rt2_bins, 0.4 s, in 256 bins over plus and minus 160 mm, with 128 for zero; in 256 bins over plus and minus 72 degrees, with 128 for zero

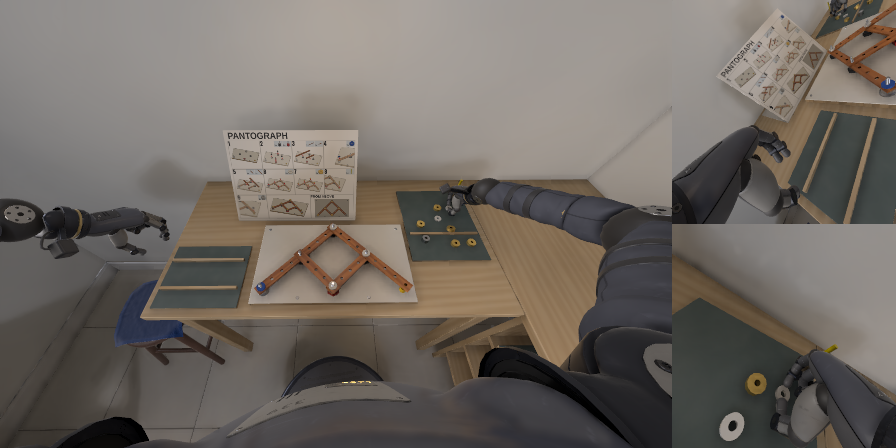R 607 -510 8, 0 0 -100, 94 -33 0, 8, tips 18 30 107, 18 62 108, 7 44 66, -10 40 59, -21 40 53. L 502 413 151, 0 0 -100, -74 68 0, 41, tips 15 -19 124, 24 -75 125, 6 -75 125, -10 -40 65, -21 -39 59. Base. Head -9 53. Camera 124 -11 641, 60 -9 -80, -15 -99 0

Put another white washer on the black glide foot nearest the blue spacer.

0 126 137 172 128 128 128 255 128 128 128 128 128 128 128 128 127 128 128 128 128 128 127 128 128 128 128 128 128 145 128 128 128 128 128 128 128 128 128 128 128 128 128 128 128 128 128 128 128 128
